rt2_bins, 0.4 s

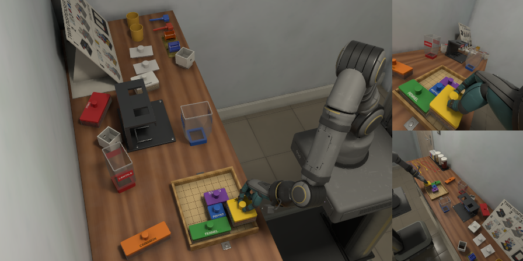R 415 97 955, 47 3 -88, 12 -99 3, 5, tips 13 26 104, 13 50 105, 5 37 56. Base. Camera 696 618 1962, -18 -62 -77, -96 28 -1

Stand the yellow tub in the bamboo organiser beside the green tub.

0 128 128 121 132 130 126 255 128 128 128 128 128 128 128 128 128 128 128 128
